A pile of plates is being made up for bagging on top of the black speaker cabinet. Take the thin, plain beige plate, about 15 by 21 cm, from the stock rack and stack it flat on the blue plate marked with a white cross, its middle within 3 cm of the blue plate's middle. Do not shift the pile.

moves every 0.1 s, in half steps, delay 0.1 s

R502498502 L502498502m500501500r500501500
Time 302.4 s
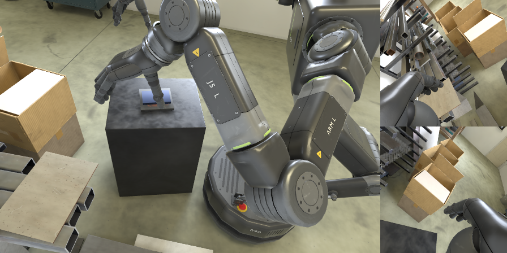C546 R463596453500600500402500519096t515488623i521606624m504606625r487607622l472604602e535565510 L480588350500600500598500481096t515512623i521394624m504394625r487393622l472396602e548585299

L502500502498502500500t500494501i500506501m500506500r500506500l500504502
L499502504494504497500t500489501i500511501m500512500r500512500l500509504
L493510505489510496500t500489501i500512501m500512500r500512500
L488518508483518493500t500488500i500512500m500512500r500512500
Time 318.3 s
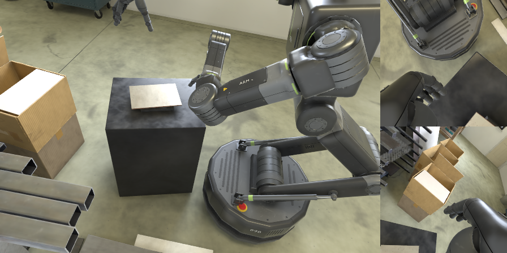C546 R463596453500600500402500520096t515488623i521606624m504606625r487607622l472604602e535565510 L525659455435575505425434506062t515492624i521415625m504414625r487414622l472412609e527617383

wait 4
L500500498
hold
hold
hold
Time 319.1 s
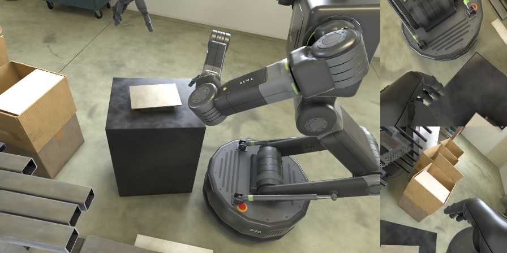C546 R463596453500600500402500519096t515488623i521606624m504606625r487607622l472604602e535565510 L525660455435576504425434506062t515492624i521415625m504414625r487414622l472412609e527617383

hold
hold
hold
hold
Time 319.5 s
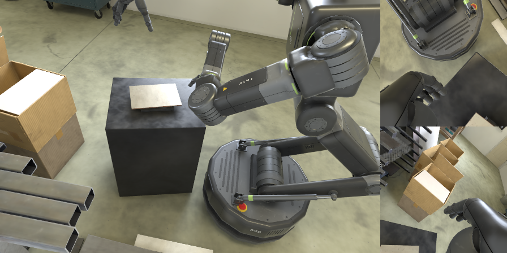C546 R463596453500600500402500519096t515488623i521606624m504606625r487607622l472604602e535565510 L525660455435576504425434506062t515492624i521415625m504414625r487414622l472412609e527617383

hold
hold
hold
hold
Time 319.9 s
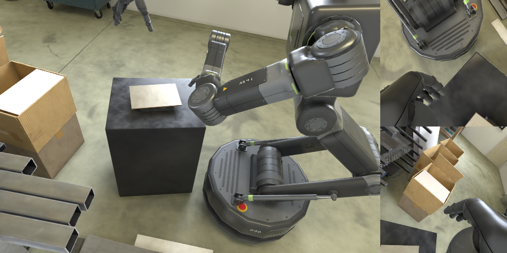C546 R463596453500600500402500520096t515488623i521606624m504606625r487607622l472604602e535565510 L525660455435576504425434506062t515492624i521415625m504414625r487414622l472412609e527617383

done
